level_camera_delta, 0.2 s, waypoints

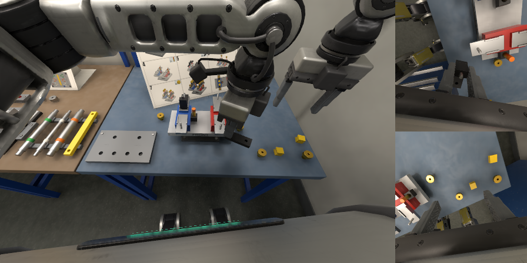R 252 241 258, 0 100 0, 96 0 -28, 82. L 81 263 199, 0 100 0, 47 0 88, 23. Base. Head -6 54. Camera 427, 0 81 58, 100 0 0

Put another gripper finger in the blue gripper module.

R500500500500501500500 L468469523500531500477 B500500500 E500499
